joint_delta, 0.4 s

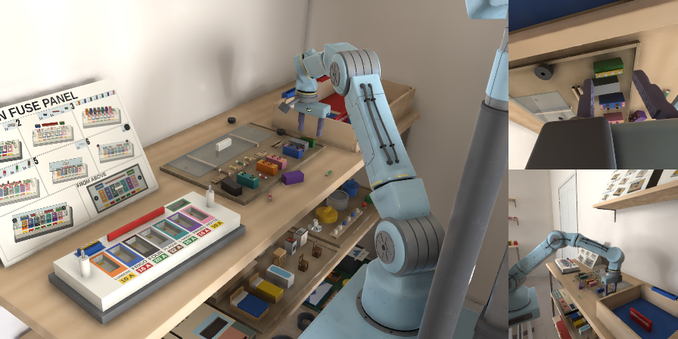R joints 35 45 -7 66 -18 82 23, 552 -394 62, 0 0 -100, -100 -3 0, 52. Torso joints 425. Base. Camera -158 892 677, 50 -73 -47, -81 -59 5

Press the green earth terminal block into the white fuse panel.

R499501499504504492508500 B500500500
